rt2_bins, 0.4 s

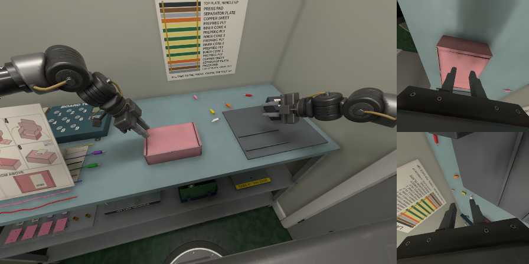R 583 -389 134, 70 47 -54, -59 -4 -81, 32. L 550 115 126, 4 -40 -91, 100 2 4, 30. Base. Head -10 47. Camera 129 -14 541, 67 -12 -73, -17 -98 0

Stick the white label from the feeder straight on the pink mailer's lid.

0 115 44 128 107 96 83 182 128 128 128 128 128 130 185 128 128 128 128 128
